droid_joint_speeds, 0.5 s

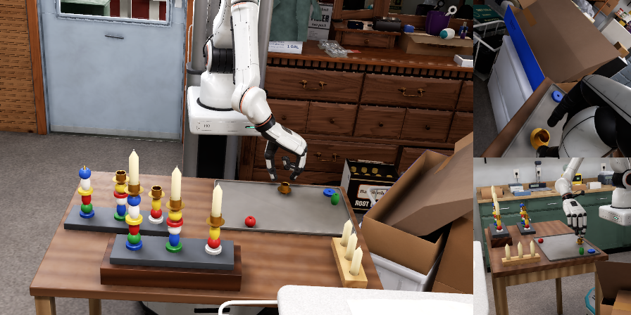R joints -4 21 124 41 56 -145, 465 170 67, -1 2 -100, 0 100 2, 21, tips 21 37 177, 23 96 178, 8 62 106, -14 57 94, -30 55 85. Torso joints 536. Camera 1935 -219 874, -88 14 -45, 12 99 8

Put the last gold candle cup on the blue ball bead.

[-0.02, 0.15, -0.03, 0.13, -0.07, -0.10, 0.85, 0.000, 0.000, 0.000, 0.000, 0.000, 0.000, 0.000, 0.000, 0.000, 0.000, 0.000, 0.000, 0.000, 0.000, 0.000, 0.000]
